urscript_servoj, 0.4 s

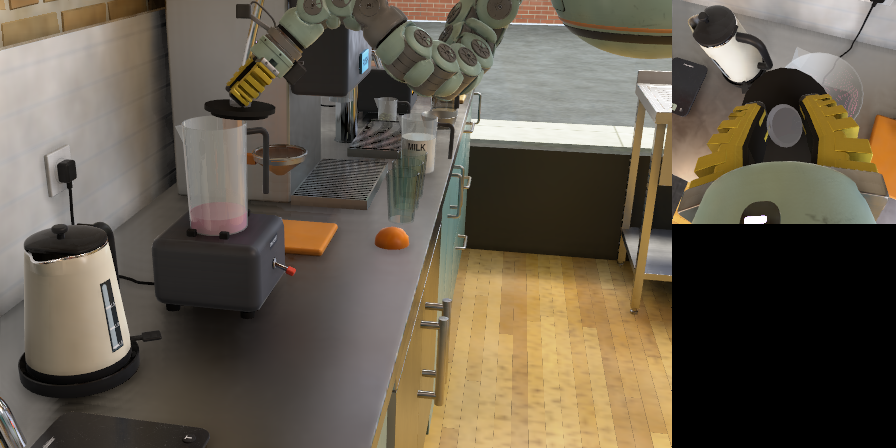R joints -21 11 -28 30 -52 -32 -27, 667 232 390, 64 31 -70, 44 -90 1, 28. Torso joints 941. Camera 227 1534 663, 19 -92 -35, -98 -21 0
servoj([-0.3600, 0.1899, -0.4965, 0.5161, -0.9019, -0.5514, -0.4782])
rq_move(173)
set_torso([0.941])

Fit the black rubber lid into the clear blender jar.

servoj([-0.2952, 0.1867, -0.4974, 0.5021, -0.8655, -0.5313, -0.4541])
rq_move(183)
